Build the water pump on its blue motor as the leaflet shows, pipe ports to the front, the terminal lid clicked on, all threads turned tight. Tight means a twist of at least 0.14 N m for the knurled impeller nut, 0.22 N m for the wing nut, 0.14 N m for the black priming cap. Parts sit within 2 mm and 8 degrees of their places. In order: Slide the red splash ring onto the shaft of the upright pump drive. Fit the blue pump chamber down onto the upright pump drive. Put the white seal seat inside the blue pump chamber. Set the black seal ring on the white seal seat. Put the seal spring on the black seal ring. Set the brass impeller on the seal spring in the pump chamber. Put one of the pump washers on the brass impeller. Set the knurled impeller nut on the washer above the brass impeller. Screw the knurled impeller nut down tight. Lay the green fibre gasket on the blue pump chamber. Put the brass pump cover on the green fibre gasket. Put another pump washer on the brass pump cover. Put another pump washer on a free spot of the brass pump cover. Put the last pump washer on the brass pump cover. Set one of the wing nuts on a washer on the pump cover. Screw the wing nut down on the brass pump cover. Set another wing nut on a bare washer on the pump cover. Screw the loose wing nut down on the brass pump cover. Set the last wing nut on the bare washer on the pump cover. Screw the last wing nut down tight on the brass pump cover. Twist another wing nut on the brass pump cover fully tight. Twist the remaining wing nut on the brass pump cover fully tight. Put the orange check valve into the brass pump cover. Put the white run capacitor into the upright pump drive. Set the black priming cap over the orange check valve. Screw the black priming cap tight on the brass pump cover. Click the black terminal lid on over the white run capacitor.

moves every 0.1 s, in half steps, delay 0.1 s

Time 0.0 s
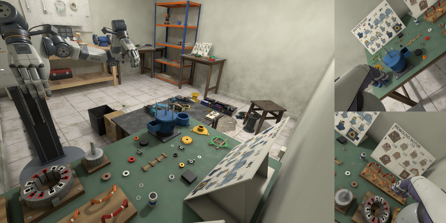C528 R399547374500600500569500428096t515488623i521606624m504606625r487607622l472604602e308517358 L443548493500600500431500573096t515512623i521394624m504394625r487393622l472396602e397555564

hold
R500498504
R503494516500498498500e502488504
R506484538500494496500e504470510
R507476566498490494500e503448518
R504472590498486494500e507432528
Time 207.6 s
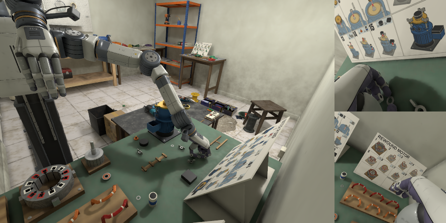C528 R429535351501600500559500419096t515488623i521606624m504606625r487607622l472604602e345455336 L547633390501600496401501511007t517471606i518442608m506457574r490460566l478461560e481537449

Li500505500
Li500505500
Li500503500
Lt500497499i500502499m500500499r500500499l501500499
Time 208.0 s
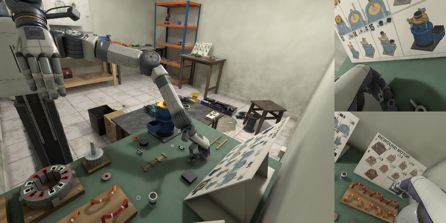C528 R429535351501600500559500419096t515488623i521606624m504606625r487607622l472604602e345455336 L547632390501600496401501511006t517472606i519446608m506457574r490460566l478461560e481537449

Lt500496499m500500497r500500497l501500497
hold
Lm500500497r500500497l500500497
Lm500500497r500500497
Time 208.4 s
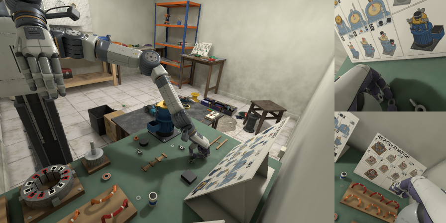C528 R429535351501600500559500419096t515488623i521606624m504606625r487607622l472604602e345455336 L547632390501600496401501511005t517470607i519445608m506457572r490460563l479461557e481537449

Lm500500497l500499498
hold
L502498500m500499498r500499499l500499499
L500482500
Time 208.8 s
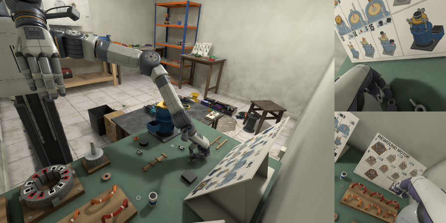C528 R429535351501600500559500419096t515488623i521606624m504606625r487607622l472604602e345455336 L547632390501600496401501511005t517470607i519445609m506456568r490460561l479460555e481537449

L500460500
L498432504500496500500
L492414510500494500500t500499499
L483398519500494500500m500501501
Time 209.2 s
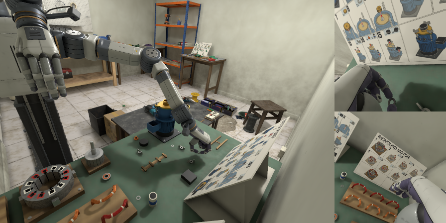C528 R429535351501600500559500419096t515488623i521606624m504606625r487607622l472604602e345455336 L546621391501600496400501509005t517470607i519444609m506456567r490459560l478460555e481532455

L477392529500494500500
L468394541500492500500
L460398548500492502500
L452406556500492502500
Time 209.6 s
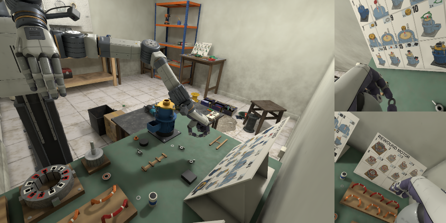C528 R429535351501600500559500419096t515488623i521606624m504606625r487607622l472604602e345455336 L540600398502600496400502504005t517470607i519445609m506457568r490459560l478460555e477524470

L447412562500492502500i501504498
L443422568500492500500
L439428574500492502500m500499499
L437440577502492502500r500499499
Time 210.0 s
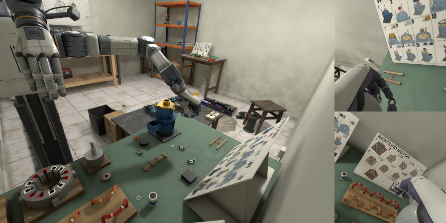C528 R429535351501600500559500419096t515488623i521606624m504606625r487607622l472604602e345455336 L529584411502600496400502498005t517470607i519445609m506456568r490459560l478460555e469521488

Re500500500 L435448577502492502500e441504580
L439464572500494502500
L447482562500494502500
L464504543
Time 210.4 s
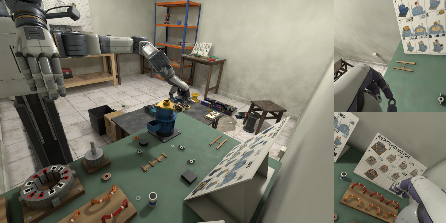C528 R429535351501600500559500419096t515488623i521606624m504606625r487607622l472604602e345455336 L517576425502600496400502494005t517470607i519445609m506456567r490458560l478460554e458522502

L479520525
L492520510
L498510504
hold
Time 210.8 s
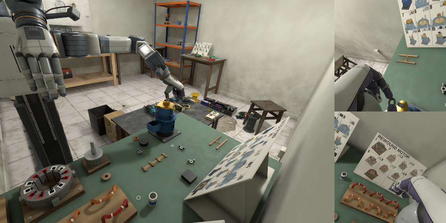C528 R429535351501600500559500419096t515488623i521606624m504606625r487607622l472604602e345455336 L515579428501600497400501493005t517470607i519445609m506456567r490458560l478460554e455522504

L500500500500498500500
hold
hold
hold
hold
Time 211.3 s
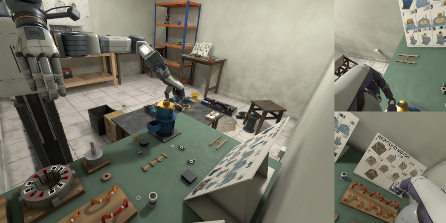C528 R429535351501600500559500419096t515488623i521606624m504606625r487607622l472604602e345455336 L515579428501600497400501492005t517470607i519445609m506456567r490458560l478460554e455522504

L500508496
L498516492
L498516492
L500512496
hold
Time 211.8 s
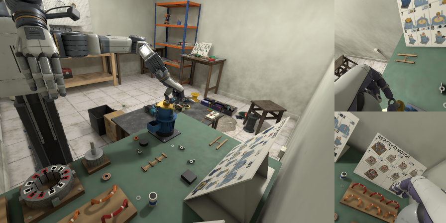C528 R429535351501600500559500419096t515488623i521606624m504606625r487607622l472604602e345455336 L515581427501600497400501492005t517470607i519445609m506456567r490458560l478460554e456522503

L500506502
hold
L500506500
L500506500
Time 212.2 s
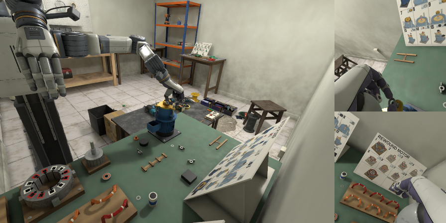C528 R429535351501600500559500419096t515488623i521606624m504606625r487607622l472604602e345455336 L515582427501600497400501492005t517470607i519445609m506456567r490458560l478460554e456522503

L500506500
hold
hold
hold
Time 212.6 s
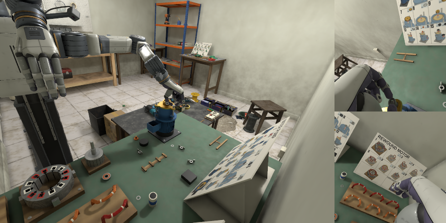C528 R429535351501600500559500419096t515488623i521606624m504606625r487607622l472604602e345455336 L515583427501600497400501492005t517470607i519445609m506456567r490458560l478460554e456522503

Li500502499
Lt500499500i500501500
Lt500502500i500498500
Lt500505501i500495500
